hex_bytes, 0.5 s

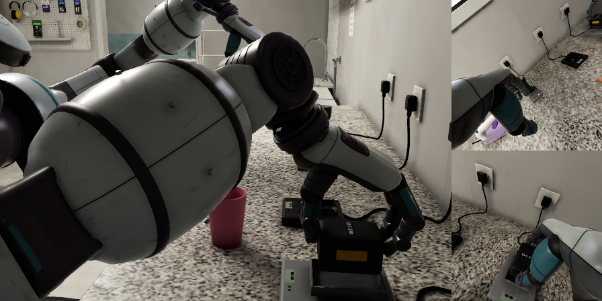R 165 260 545, 4 97 26, 99 0 -14, 74, tips 21 9 153, 30 103 154, 6 103 154. L 62 122 1250, -1 100 0, -92 -1 40, 70, tips 21 -13 153, 30 -103 155, 6 -103 154. Camera 370, 0 26 97, 100 1 0

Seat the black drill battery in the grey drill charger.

7D87F58AE8078017E57FD8158018088008008008008008008017FF800800800800685800800800800800800800800800
